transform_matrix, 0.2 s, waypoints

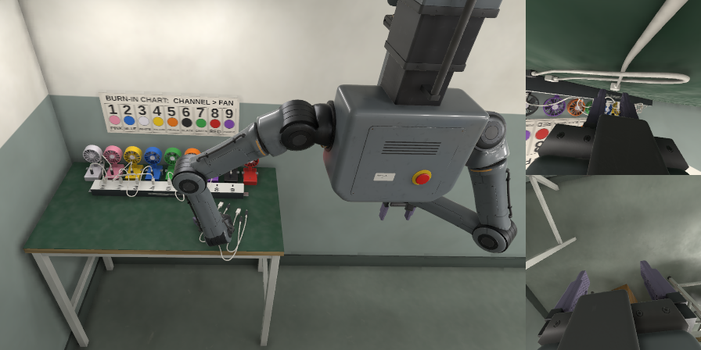R 219 -234 126, 0 0 -100, 0 -100 0, 94. L 296 536 31, 69 47 -55, -56 83 1, 28. Base. Camera -762 420 1133, 77 -9 -63, -7 -100 7
right matrix: 1.000 0.000 0.001 0.219 0.000 -1.000 0.001 -0.234 0.001 -0.001 -1.000 0.126; gripper: 0.094
left matrix: -0.453 -0.564 0.691 0.296 -0.304 0.826 0.475 0.536 -0.838 0.005 -0.546 0.031; gripper: 0.028
base: 0.000 0.000 0.000

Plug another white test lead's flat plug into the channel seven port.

left matrix: -0.451 -0.569 0.687 0.296 -0.311 0.822 0.477 0.535 -0.836 0.001 -0.548 0.021
